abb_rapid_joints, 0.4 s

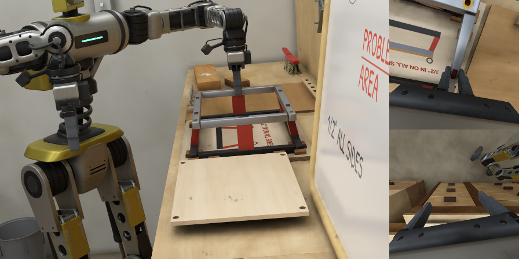R joints 95 73 -84 121 97 -98 -2, 359 -301 158, 0 0 -100, -77 64 1, 110. L joints 83 84 -82 125 90 -91 78, 333 342 106, 0 0 -100, -60 80 0, 19. Torso joints 479. Base. Camera 1305 -1032 492, -62 73 -28, 78 62 -10
T_ROB_R: MoveAbsJ [95.0,73.0,-84.5,120.7,96.8,-98.1,-1.7], vmax, fine, tool0;
T_ROB_R: g_MoveTo 110.0;
T_ROB_L: MoveAbsJ [83.1,83.6,-82.3,124.7,89.7,-91.3,78.1], vmax, fine, tool0;
T_ROB_L: g_MoveTo 18.5;
Set_torso [479.2];
Set_base [0.0,0.0,0.0];

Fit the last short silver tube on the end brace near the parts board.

T_ROB_L: MoveAbsJ [83.2,83.6,-82.2,124.7,89.8,-91.4,78.1], vmax, fine, tool0;
T_ROB_L: g_MoveTo 31.5;
